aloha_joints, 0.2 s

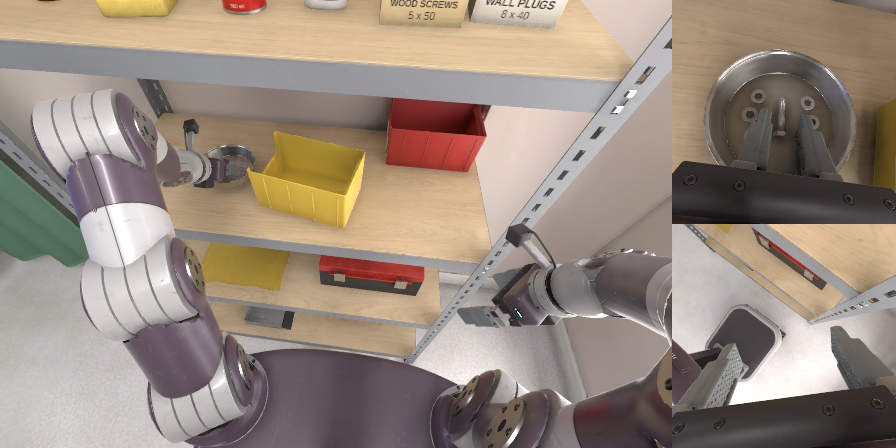R joints 35 -19 15 143 36 43 71, 266 -223 90, 27 29 -92, 73 -69 0, 94. L joints 30 30 14 101 -75 -23 -129, 568 379 40, 72 -3 -69, -4 -100 0, 28. Torso joints 691. Camera 14 11 610, 58 8 -81, 13 -99 0
[0.516, 0.516, 0.243, 1.765, -1.316, -0.406, -2.256, 0.29, 0.607, -0.327, 0.259, 2.502, 0.625, 0.747, 1.246, 1.00, 0.691]

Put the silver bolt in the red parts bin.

[0.517, 0.520, 0.263, 1.755, -1.282, -0.410, -2.293, 0.29, 0.607, -0.327, 0.259, 2.502, 0.624, 0.747, 1.246, 1.00, 0.691]
